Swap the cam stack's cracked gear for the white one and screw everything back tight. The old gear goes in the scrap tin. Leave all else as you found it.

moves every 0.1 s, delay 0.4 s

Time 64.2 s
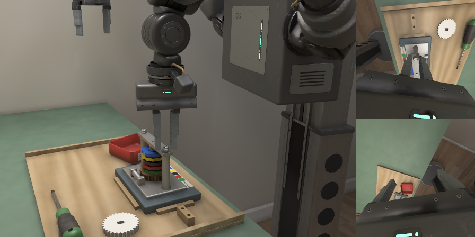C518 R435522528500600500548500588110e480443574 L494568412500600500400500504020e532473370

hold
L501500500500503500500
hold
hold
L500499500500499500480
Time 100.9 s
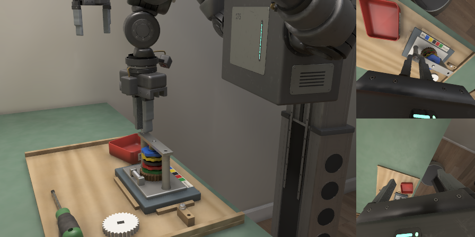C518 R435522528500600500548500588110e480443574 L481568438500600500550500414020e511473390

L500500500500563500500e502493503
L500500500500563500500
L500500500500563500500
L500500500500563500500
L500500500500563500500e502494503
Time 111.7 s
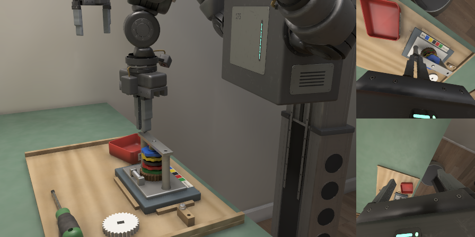C518 R435522528500600500548500588110e480443574 L481568438500600500583500444009e512471391

L500500500500437500500
L500500500500438500500
L500500500500438500500e499504498
L500500500500437500500
L500499501500450500500
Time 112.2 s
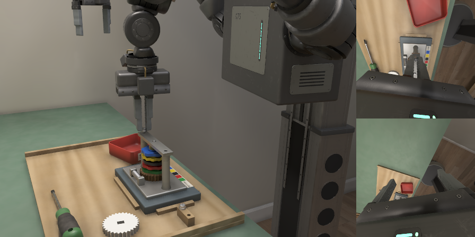C518 R435522528500600500548500588110e480443574 L481568438500600500587500550009e511474390

L500497501500474500500
L500497500
hold
hold
hold
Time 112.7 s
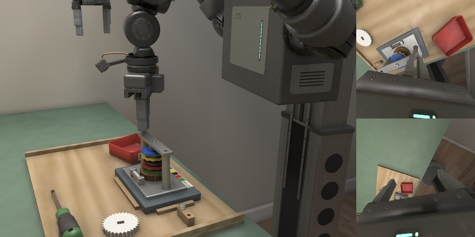C518 R435522528500600500548500588110e480443574 L481567438500600500507500600009e510476389

L501493500
L502486498
L506480489500505500500e516485491
L512480477500510500500e525485482
L519486463500513500500e533491470
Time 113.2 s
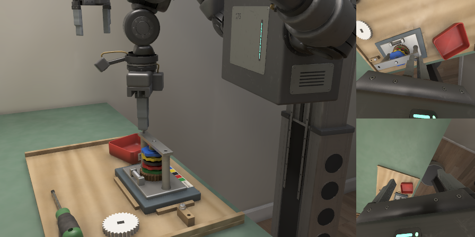C518 R435522528500600500548500588110e480443574 L481566438500600500505500600009e511475389

L525494453500513500500e538499462
L527503448500513500500e541507459
L527509448500513500500e541512462
L526515451500513499500
L525521453499513499500
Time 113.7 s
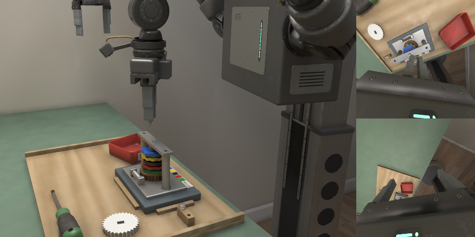C518 R435522528500600500548500588110e480443574 L488558424499600500521500598009e524470377

L523530457499513500500
L519536462499513500500
L514537472500513500500
L509535483500513500500e509520490
L504526493499513500500
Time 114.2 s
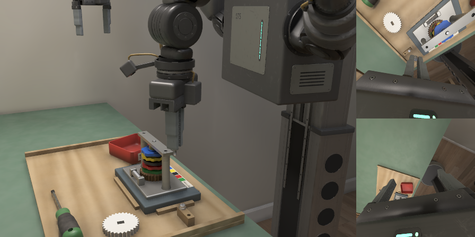C518 R435522528500600500548500588110e480443574 L501567399500600500543500590009e544481359

L501517498499512500500
L500508500500508501500
L500503500
hold
hold
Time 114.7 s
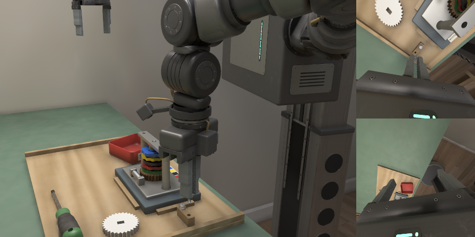C518 R435522528500600500548500588110e480443574 L506583391500600500563500578009e548490355

hold
hold
hold
hold
L500501500
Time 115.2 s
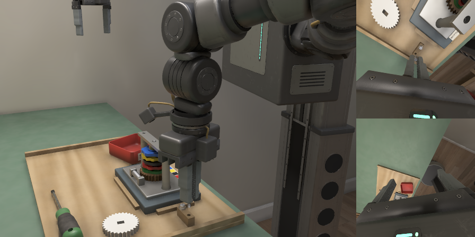C518 R435522528500600500548500588110e480443574 L506584390499600500565500576009e549491354

L500503500
L500507500
L500510500
L500511500
L500510500
hold
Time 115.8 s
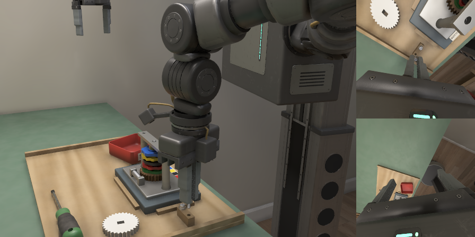C518 R435522528500600500548500588110e480443574 L506585390499600500565500576009e548492354

L500502500
hold
hold
L500503500
L500507500500500500513
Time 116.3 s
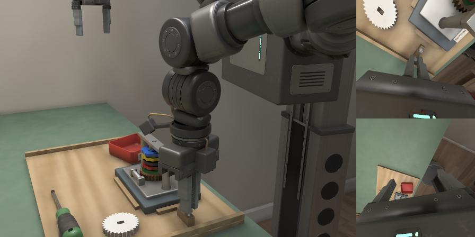C518 R435522528500600500548500588110e480443574 L506589390499600500565500576009e547494354

hold
hold
hold
hold
L500497500
L500494500
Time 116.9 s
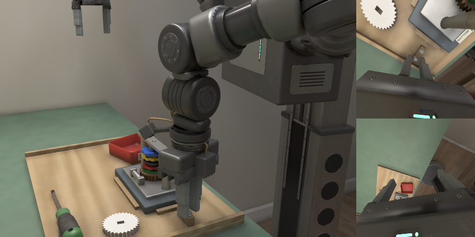C518 R435522528500600500548500588110e480443574 L505591390499600500565500576022e547495354

L500493500
L500491501
L500483502500503500500
L498473504500507500518
L495464511500509499500e497475508
L490459519500509499500e489469514
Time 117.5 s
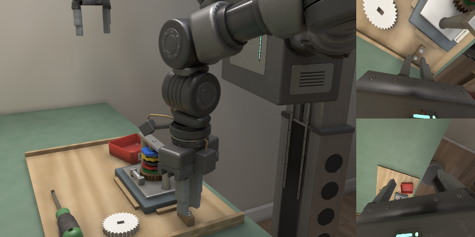C518 R435522528500600500548500588110e480443574 L506589390499600500565500576022e547494354

L485461529499509500500
L482467536500509500500
L479477541500509500500
L477485543500509500500
L478494544500509500500e462487532
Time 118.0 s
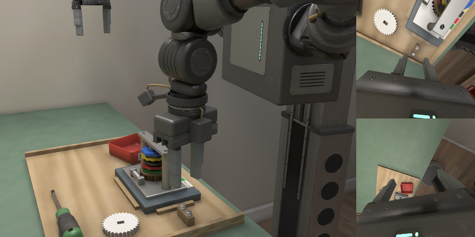C518 R435522528500600500548500588110e480443574 L503573396500600500574500567040e544482359

L479501542500509500500e463492532
L484508532501509500500e471500524
L489513520501508500500
L495513509501505500500
L499511502
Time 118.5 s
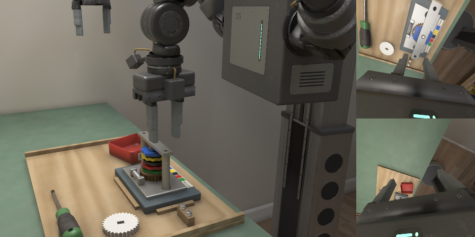C518 R435522528500600500548500588110e480443574 L492564417500600500584500555040e526474374

L500509499
L501507500
L500504500
hold
L500500500
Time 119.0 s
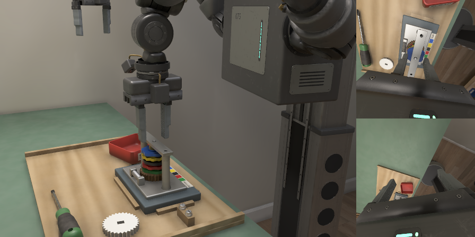C518 R435522528500600500548500588110e480443574 L488569425500600500588500547040e519477378

L501500500500500500460
hold
hold
hold
hold
hold
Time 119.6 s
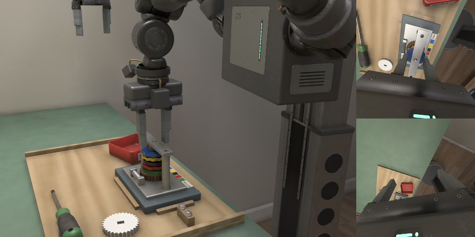C518 R435522528500600500548500588110e480443574 L488571425500600500588500547040e519478378

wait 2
L500496500
L500492500
L500490500
L498491500
L489492496
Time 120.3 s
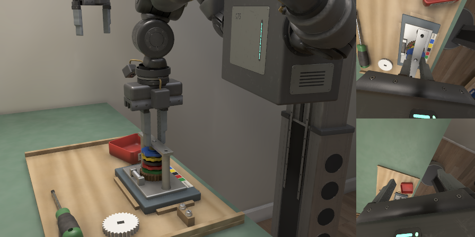C518 R435522528500600500548500588110e480443574 L488571425500600500588500547022e519478378

L477496491
L466507486
L459519484
L460529484e480519511
L464535486
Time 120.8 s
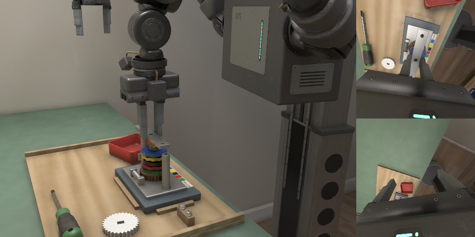C518 R435522528500600500548500588110e480443574 L483567423500600501588500547022e520476378

L472540489
L480542492
L488537495
L494528498
L498519500
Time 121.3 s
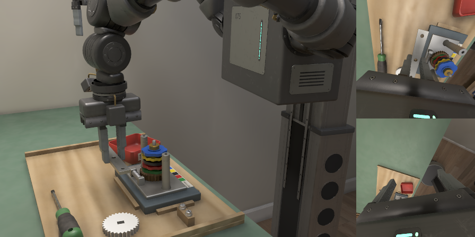C518 R435522528500600500548500588110e480443574 L465581416501600501588499547022e510486383

L501513501
L501508501
L500505500
hold
L500501500
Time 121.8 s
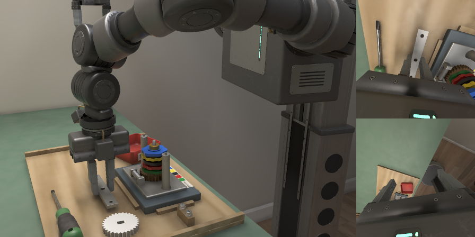C518 R435522528500600500548500588110e480443574 L461595414500600500588500547022e506496384

hold
hold
L501500500500500500519
hold
hold
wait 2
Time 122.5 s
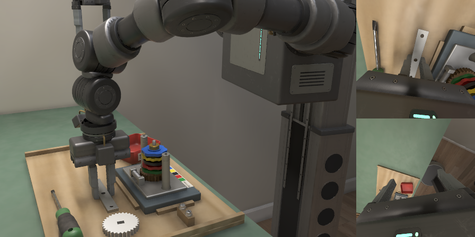C518 R435522528500600500548500588110e480443574 L461596414500600500588500547022e506497384

hold
L500496500
L500489500
L500479500e503482502
L502468501e506475501
L506457503500500500526
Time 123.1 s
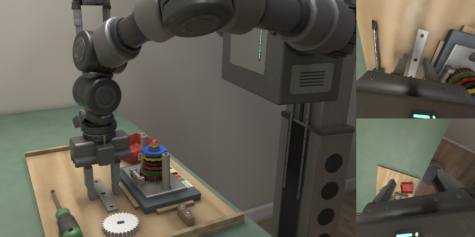C518 R435522528500600500548500588110e480443574 L462596414500600500588500547041e506497384

L512449505
L521449508
L530453511
L539466515e522474492
L548482519e519482492
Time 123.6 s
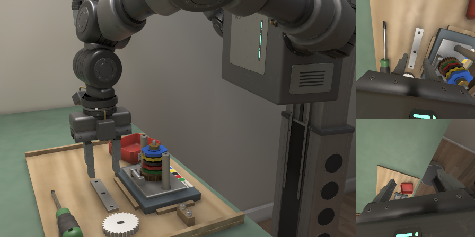C518 R435522528500600500548500588110e480443574 L464578415500600500588500547043e511485383

L545502518
L531518512
L516529506
L506534502
L502535501
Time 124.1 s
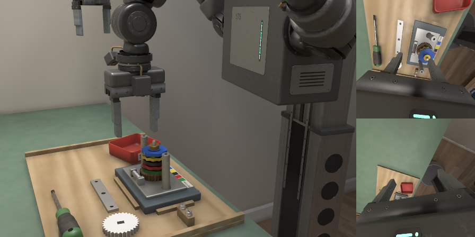C518 R435522528500600500548500588110e480443574 L483564423499600500588501547067e521474378

L500533501
L500526501
L500516500
L501508500
L501503500
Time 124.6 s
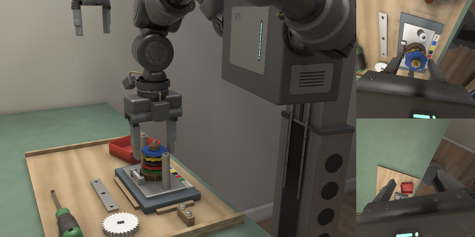C518 R435522528500600500548500588110e480443574 L488581425500600500588500547067e516485377

hold
hold
L500500500500500500460
L500500500500500500460
L500500500500500500460
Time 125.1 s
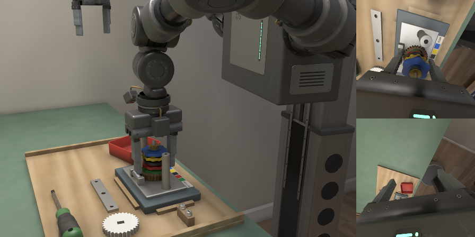C518 R435522528500600500548500588110e480443574 L488585425500600500588500547067e515489377

L500500500500500500460
L500500500500500500490
L500500500500500500490
L500500500500500500490
hold
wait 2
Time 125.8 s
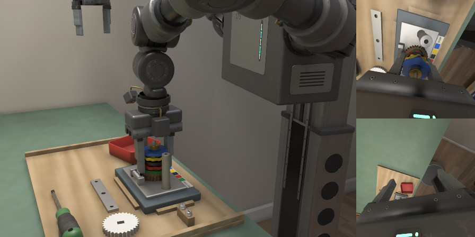C518 R435522528500600500548500588110e480443574 L488586425500600500588500547052e515489377

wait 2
L500490500e502489503
L500480500
L500475501
L500475501
L500476500
L500475500
L500475500
L498476501
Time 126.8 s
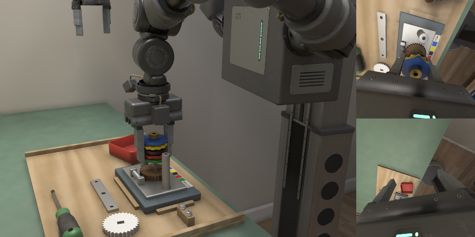C518 R435522528500600500548500588110e480443574 L488577425500600500588500547052e517482377

L487478504
L473483508
L461498512e478498525
L454514514e470508530
L453525514
